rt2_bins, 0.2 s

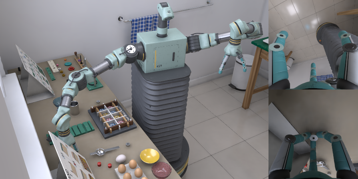R 434 -678 17, 13 2 -99, -64 77 -7, 20, tips 0 -17 146, 16 10 146, -16 9 146. L 358 288 355, 0 0 -100, 34 -94 0, 142, tips 0 82 147, 71 -41 147, -71 -41 147. Base. Camera 1590 -662 1200, -79 24 -56, 30 95 -1

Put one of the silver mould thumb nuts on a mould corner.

0 119 129 129 128 128 128 246 128 128 128 128 128 128 128 128 128 128 128 128 128 128 128 0 128 128 128 128 128 128 128 128 128 128 128 128
